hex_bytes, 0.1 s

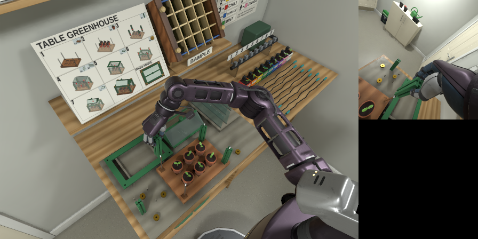R -69 637 391, 0 100 -1, -76 -1 -65, 17, tips 12 23 104, 20 52 106, 5 53 105, -8 35 47, -18 35 42. Base. Camera 926, 1 80 60, 100 -2 0

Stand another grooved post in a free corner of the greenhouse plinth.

8017EE81B800800800F9A800800800800800800800800800800800800800800800800800800
